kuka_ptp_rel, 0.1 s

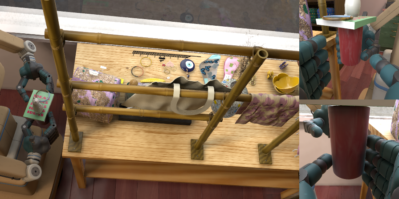R joints -4 -9 50 76 -86 -45, 218 107 735, -9 99 -7, 100 9 3, 61, tips 0 -45 180, 43 41 183, 14 41 183, -14 41 183, -43 41 183. L joints -25 20 59 125 -88 -51, 169 219 769, 47 -88 0, -88 -47 1, 84, tips 0 56 181, 43 -53 184, 14 -53 184, -14 -53 184, -43 -53 184. Torso joints 610. Camera 646 -526 2448, 3 44 -90, 98 15 11

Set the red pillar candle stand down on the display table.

R: GRIP(45.2)
L: PTP_REL {A1 -0.17, A2 -1.08, A3 1.43, A4 -1.12, A5 1.25, A6 0.66}
L: GRIP(80.3)
